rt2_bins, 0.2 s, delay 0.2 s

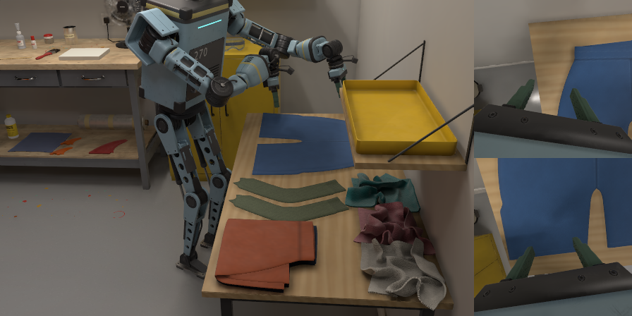R 375 106 932, 12 8 -99, 51 -86 0, 75. L 585 371 923, 30 3 -95, 10 -99 1, 71. Base. Camera 1391 -1768 1717, -49 75 -45, 84 54 -4

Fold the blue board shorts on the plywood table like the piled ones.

0 111 144 118 131 126 147 104 147 115 117 129 121 131 111 128 128 128
